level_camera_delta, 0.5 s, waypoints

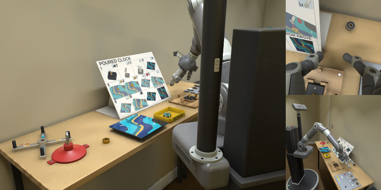R 187 359 1420, -46 85 27, 53 1 85, 47, tips 0 -36 176, 30 125 157, 0 34 178, -30 125 157. Base. Camera 1315, -1 30 95, 100 2 0

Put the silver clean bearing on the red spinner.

R503512637501512501501t500500500i500500500m500500500r500500500 B500500500
